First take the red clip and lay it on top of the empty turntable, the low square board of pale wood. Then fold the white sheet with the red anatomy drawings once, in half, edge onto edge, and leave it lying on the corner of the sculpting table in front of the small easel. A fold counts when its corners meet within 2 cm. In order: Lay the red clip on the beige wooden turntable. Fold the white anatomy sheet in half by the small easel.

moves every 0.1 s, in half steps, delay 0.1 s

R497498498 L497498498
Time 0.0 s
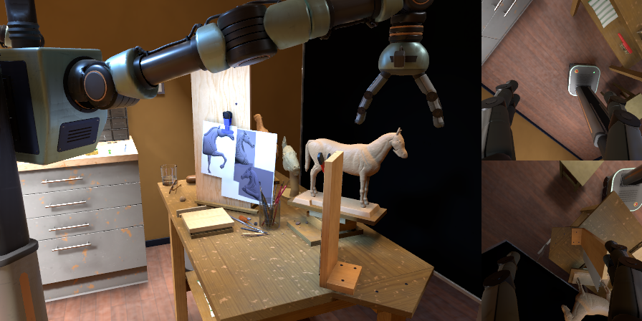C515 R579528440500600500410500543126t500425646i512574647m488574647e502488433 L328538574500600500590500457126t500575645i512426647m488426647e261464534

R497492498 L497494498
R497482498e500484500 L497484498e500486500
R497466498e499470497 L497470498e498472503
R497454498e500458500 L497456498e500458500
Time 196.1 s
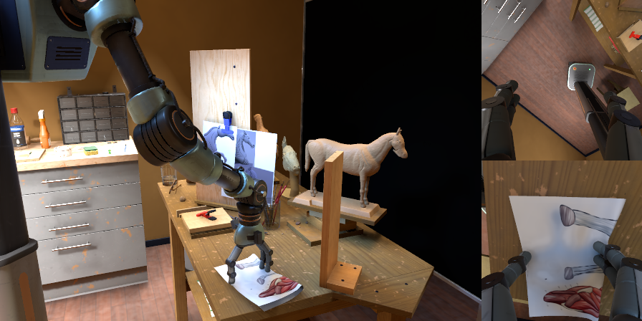C515 R503638478498600498581502559097t500444646i512557646m488558647e462534430 L327494574500600500590500457126t500575645i512426647m488426647e261419534

R499504497502500497500i500504500
R499504497503500495500t500499500m500499500
R499504497505500496500i500503500m500498500
R499504497504500498500t500498500
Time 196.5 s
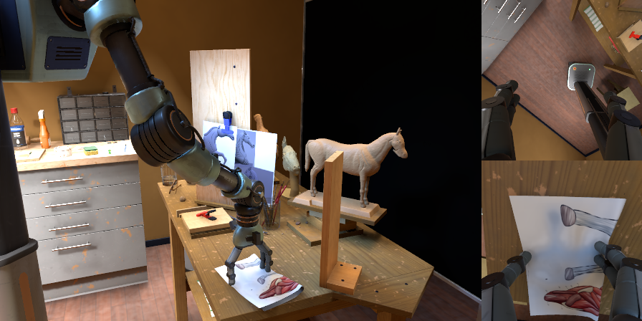C515 R503639478502600501581498559098t500443646i512558647m488558647e461534429 L327494574500600500590500457126t500575645i512426647m488426647e261419534

Rt500501500i500499500m500499500
Rt500501500
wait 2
Rt500504501i500496501m500497501
R499506497500502500500t500507501i500494501m500495501
Rt500508501i500494501m500494501
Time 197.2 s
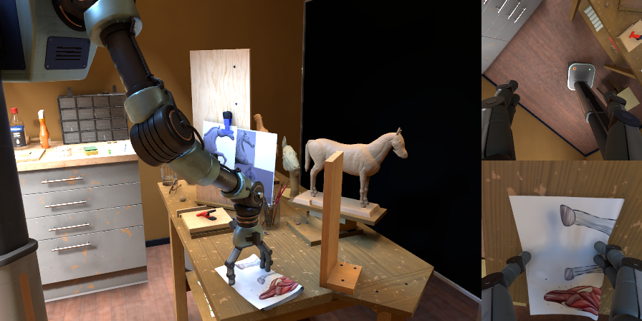C515 R503639478501600501581498559096t500444645i512556647m488558647e461534429 L327494574500600500590500457126t500575645i512426647m488426647e261419534

R499506497500500500500t500508501i500495500
hold
Rt500508500m500494500
Rt500508500i500496500m500493500
Rt500509500i500496500
Ri500495501m500494501
R501504498t500509501i500494501m500494501
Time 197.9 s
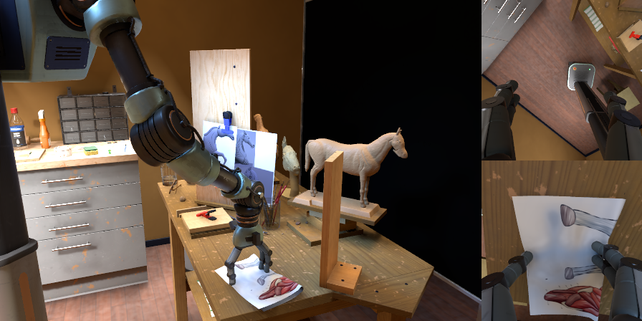C515 R503639478501600501581499559089t500447645i512553647m488554647e461534429 L327494574500600500590500457126t500575645i512426647m488426647e261419534

hold
Ri500494500
Rm500495500
Rt500508500m500495500
Ri500495500m500494500
Rt500509500i500495500
Rt500507500
R501500498t500506500i500498500m500496500
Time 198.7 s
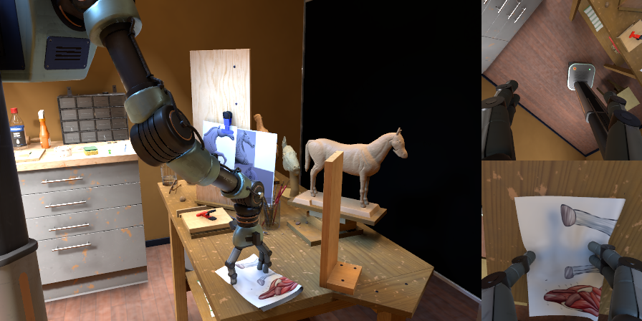C515 R503639478501600501581499559081t500451646i512547647m488551647e461534429 L327494574500600500590500457126t500575645i512426647m488426647e261419534

R500494500t500505500
R501486498t500501500i500501500m500498500
R501480498501500498500t500495500i500504500m500502500
R501480498504500493500t500490500i500508500m500506500
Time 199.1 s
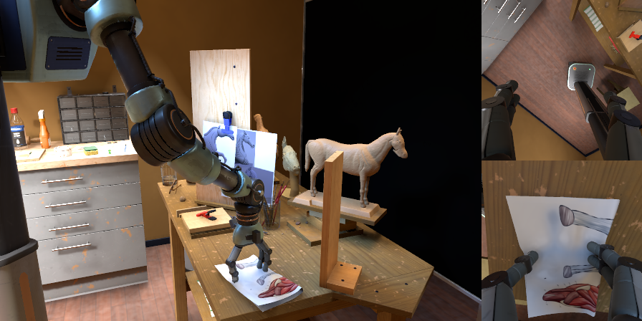C515 R503637478502600501581498559078t500453646i512547647m488549647e461532427 L328494574500600500590500457126t500575645i512426647m488426647e261419534

R502480501508500491500t500494500i500505500m500503500
R503482502509500489500t500491500i500508500m500507500
R503484502508500491500t500497500i500503500m500502500
R503490502506500494500t500492500i500507500m500507500
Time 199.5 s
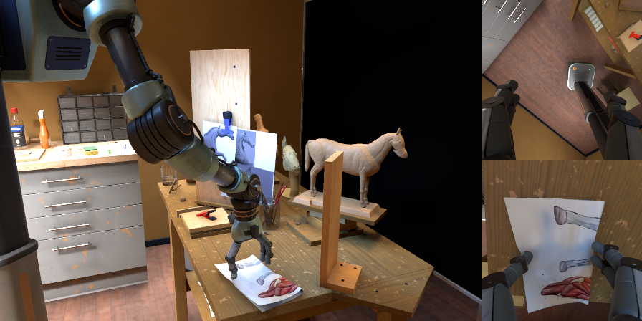C515 R504633479509599506580489559094t500444646i512555647m488555647e461530422 L328494574500600500590500457126t500575645i512426647m488426647e261419534

R505494503505500496500t500498500i500502500m500502500
R503496502t500494500i500506500m500506500
R502498501
Rm500504500
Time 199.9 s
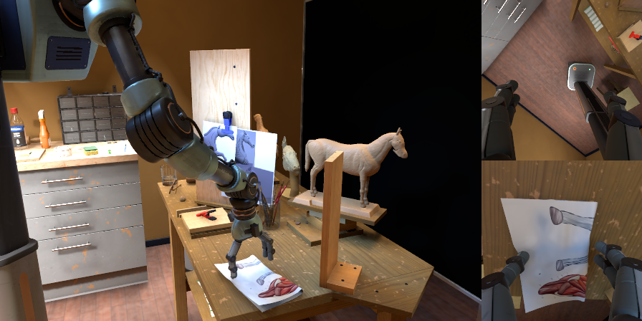C515 R505632480511599508580487558106t500438646i512561647m488561647e461529421 L328494574500600500590500457126t500575645i512426647m488426647e261419534

R500500500
hold
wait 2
R498502496500504500500t500497500i500503500m500503500
R497506494500508500500t500496500i500505500m500504500
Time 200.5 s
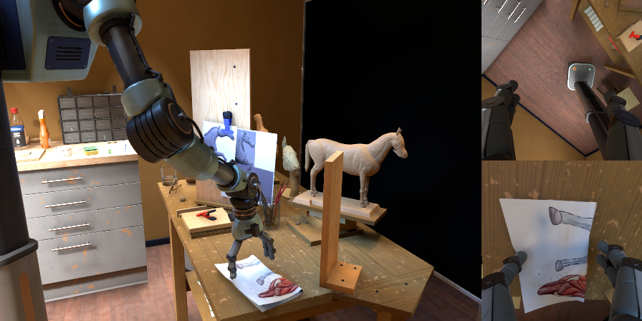C515 R505632480511599508580487558109t500437646i512562647m488562647e461530421 L328494574500600500590500457126t500575645i512426647m488426647e261419534

R500508496501506498500t500495500m500505500
R503510499i500503500
R503512502500500500500t500498500i500502500m500502500
R502514501498500503500
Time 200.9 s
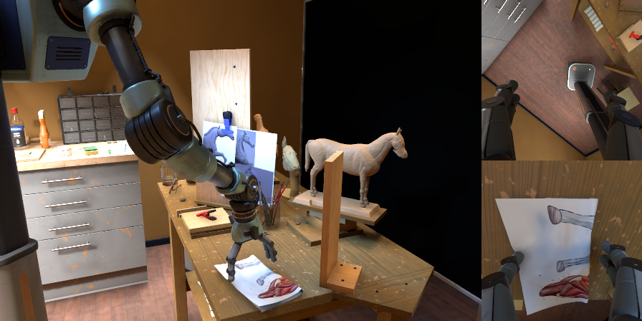C515 R505635479512599508582486555119t500431646i512568647m488568647e460531423 L328494574500600500590500457126t500575645i512426647m488426647e261419534

R502514501495500504500
R503514499494500506500
R502510501496500507500
R500508500496500507500
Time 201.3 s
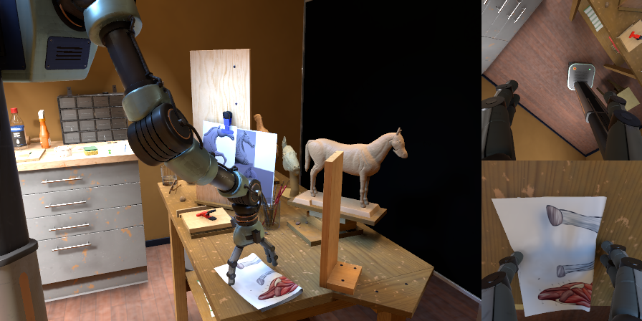C515 R506638480508600505583491556122t500430645i512569647m488568647e461533427 L328494574500600500590500457126t500575645i512426647m488426647e261419534

R500506500497500505500
R499506497498502503500
hold
hold
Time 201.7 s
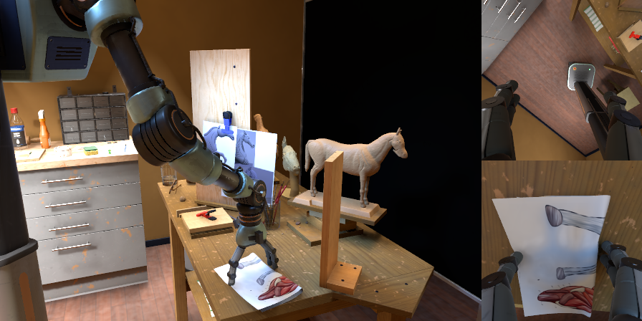C515 R506639480504600502583496555121t500430646i512569647m488568647e462534430 L328494574500600500590500457126t500575645i512426647m488426647e261419534

R497502498t500503500i500497500m500498500
R494502494t500504501i500498501m500498501
R494502494t500508502i500496501m500495501
R494502494502500497500
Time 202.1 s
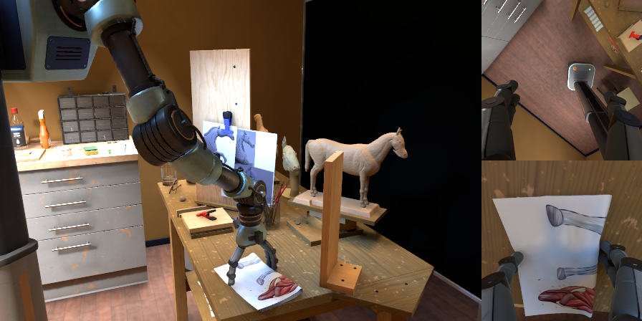C515 R505638480503600502583496555117t500432646i512567647m488567647e461533429 L328494574500600500590500457126t500575645i512426647m488426647e261419534

R494502494t500509502i500494501m500493501
R494504494
R494504494t500508501i500495501m500495501
R494504494i500496501m500496501
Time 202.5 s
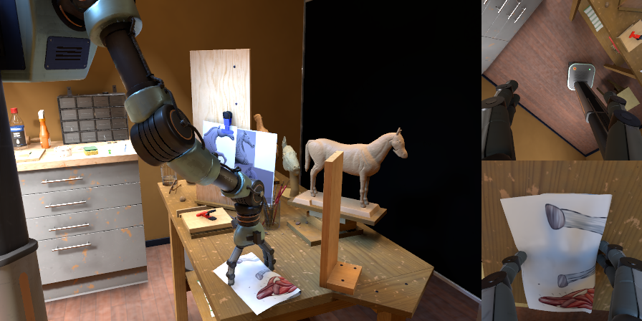C515 R504638479504600502583496556108t500437647i512562648m488562648e461533428 L327494574500600500590500457126t500575645i512426647m488426647e261419534

R494504494t500507501i500496500
R496504495m500496500
Rt500506501i500497500m500496500
Rt500506500i500496500m500496500
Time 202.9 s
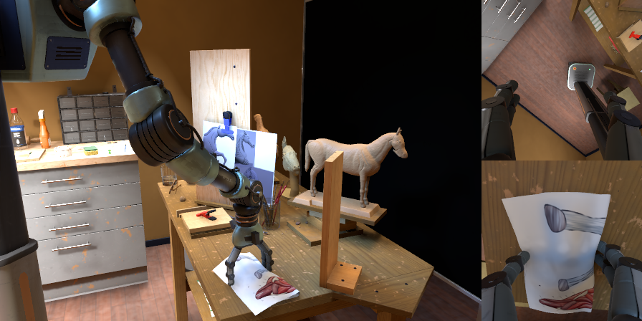C515 R503638478504600502583496556101t500441647i512559648m488559648e461533427 L327494574500600500590500457126t500575645i512426647m488426647e261419534

Rt500506500i500496500m500496500
Rt500507500i500496500m500496500
R501504498t500507500i500496500m500496500
Rt500508501i500496500m500496500
Ri500496500m500495500
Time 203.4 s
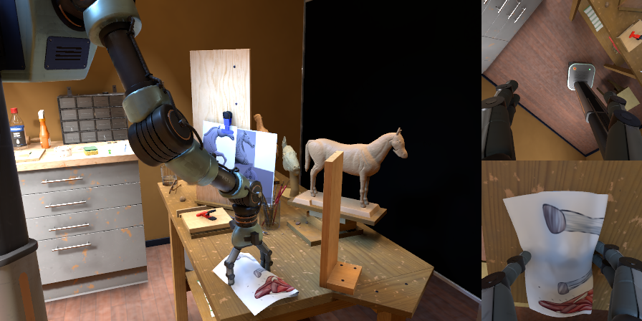C515 R503638478504600502583496555093t500444646i512555648m488554648e460533427 L327494574500600500590500457126t500575645i512426647m488426647e261419534

Rt500508501i500496500
Rt500508500m500496500
Rt500507500
Rt500504499i500499499m500499499
Ri500500499
Rt500502500m500500499
R502502501t500501501i500502500m500501500
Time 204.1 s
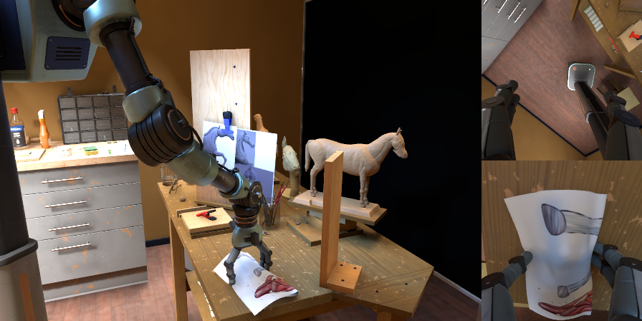C515 R503639478504600502583496555090t500446645i512553647m488553647e460533427 L327494574500600500590500457126t500575645i512426647m488426647e261419534

R503502502t500498501i500503500m500503500
R503502502t500493500i500508500m500508500
R504502500t500497500i500503500m500503500
R504502500t500491500i500508500m500508500
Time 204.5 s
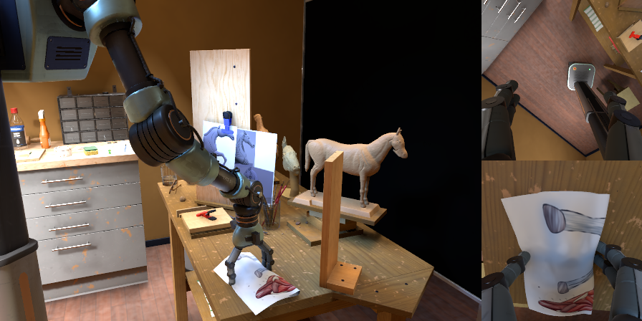C515 R504638479504600502583495556103t500440645i512560647m488560647e461533428 L328494574500600500590500457126t500575645i512426647m488426647e261419534

R504502500t500495500i500504500m500504500
R504502500500500500500t500491499i500508499m500509499
R504502500t500495499i500504499m500503499
Rt500493499i500505500m500504500
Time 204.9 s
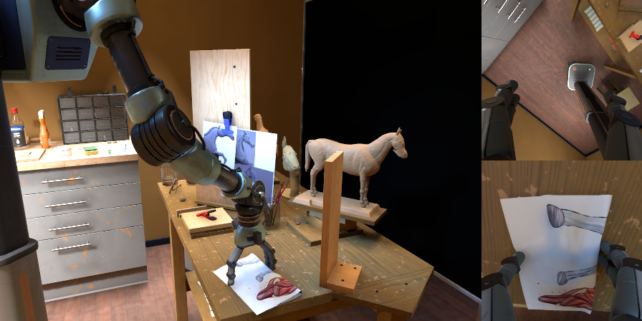C515 R505639479504600502583496556119t500431645i512567646m488567646e461534429 L328494574500600500590500457126t500575645i512426647m488426647e261419534

R503500499t500494499i500502500
R501494498504500493500t500496500
R499488497509500489500t500502501i500497500m500498500
R498482496509500489500m500497500
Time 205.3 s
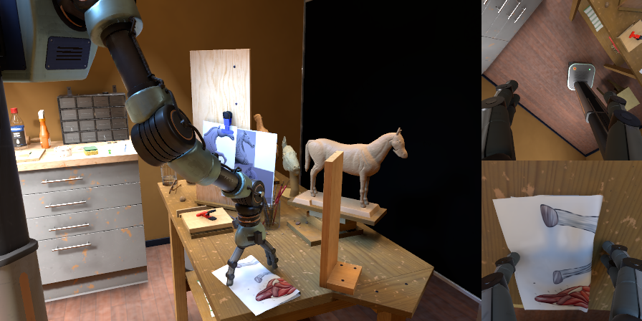C515 R505638479507600504583491555125t500427644i512569646m488569647e461533426 L328494574500600500590500457126t500575645i512426647m488426647e261419534

R495478497506500490500t500507501i500496500m500496500
R497480498504500493500t500506501i500496500m500496500
R497482498505500496500t500505500i500495500m500495500
R500488500t500503500
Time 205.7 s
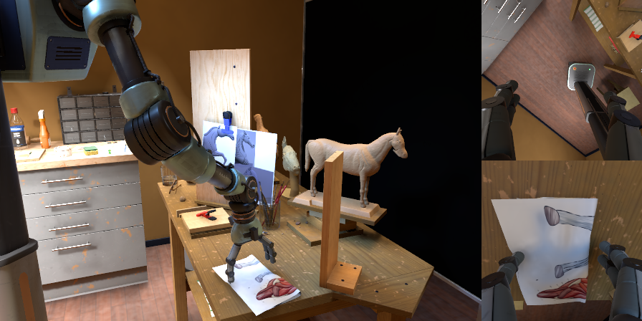C515 R505634479513599508582485555112t500434645i512563647m488563647e460530421 L328494574500600500590500457126t500575645i512426647m488426647e261419534

R501492498501500498500t500503500i500496500m500496500
R500496500t500503500
R498498499501500498500t500504500
Rt500500501i500498500
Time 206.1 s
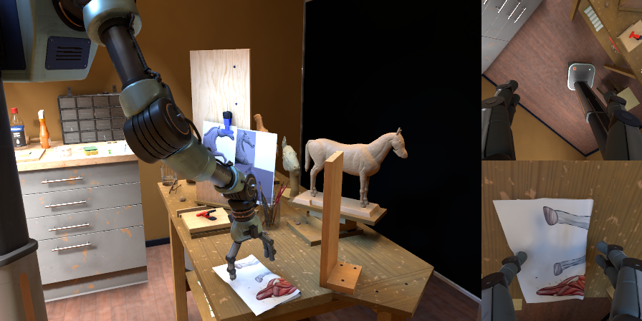C515 R505633479514599509582484555104t500438645i512560646m488559647e460530420 L328494574500600500590500457126t500575645i512426647m488426647e261419534

Rt500499500m500499500
Rt500501500
Rm500499500
Rt500502500i500501500
hold
R499500497t500503500i500498500m500498500
R496500495501500498500t500501500m500499500
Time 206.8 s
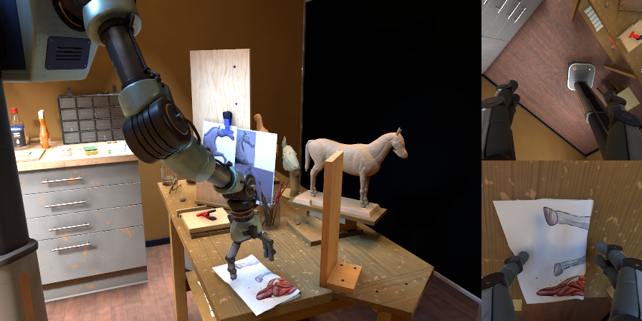C515 R505633479514599509582483555101t500440646i512559646m488558646e460530420 L328494574500600500590500457126t500575645i512426647m488426647e261419534

R492500493503500495500t500502500i500496500m500497500
R491502492505500491500t500501500i500498500m500498500
R491504492508500491500
R492506493508500491500t500504500i500496500m500495500
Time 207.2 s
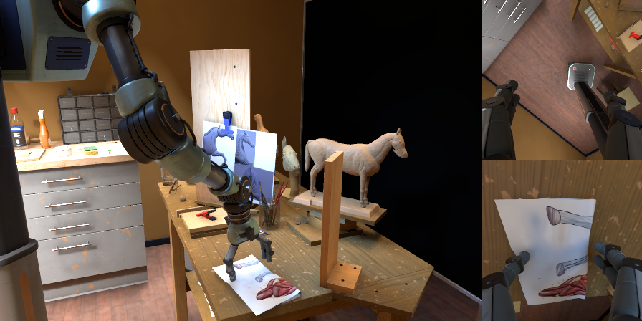C515 R503634478519597512581478554097t500442646i512556646m488556646e458529418 L328494574500600500590500457126t500575645i512426647m488426647e261419534

R492506493506500490500t500504500
R495506497505500491500t500504500
R497506498506500494500t500499500
R498506499t500499500i500498500
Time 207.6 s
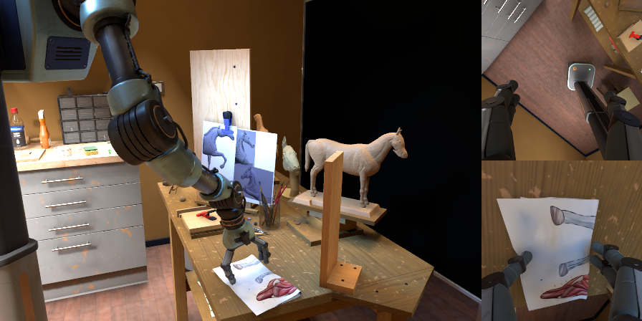C515 R502635478524596516579471553089t500446646i512552646m488552646e455529416 L327494574500600500590500457126t500575645i512426647m488426647e261419534

R501508498499500502500t500499500m500498500
R503510499494500506500t500499500i500498500
R504512500491500511500t500501500i500501500m500501500
R506514501490502513500m500501500
